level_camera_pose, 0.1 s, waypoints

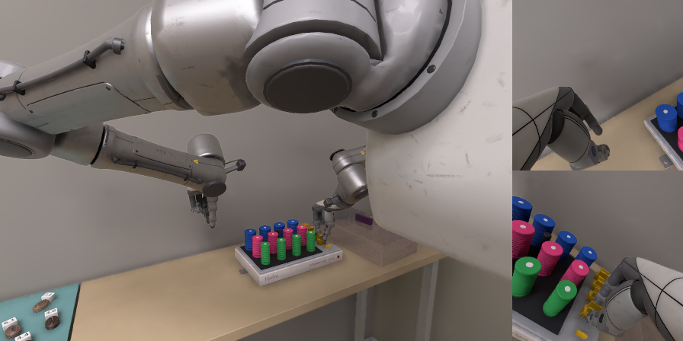R 201 396 842, -2 100 6, -41 -7 91, 0, tips 17 39 134, 18 62 135, 7 48 68, -11 46 60. L -136 299 745, 9 100 3, 47 -1 -88, 7, tips 16 -34 134, 17 -68 135, 7 -47 80, -11 -43 71. Base. Camera 466, -1 21 98, 100 2 0
R550599460498600506459493591000t500500500i500500500m500500500r500500500 L466575436509600503547499412007t500500500i500500500m500500500r500500500 B500500500

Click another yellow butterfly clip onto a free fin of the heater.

Ri499501500
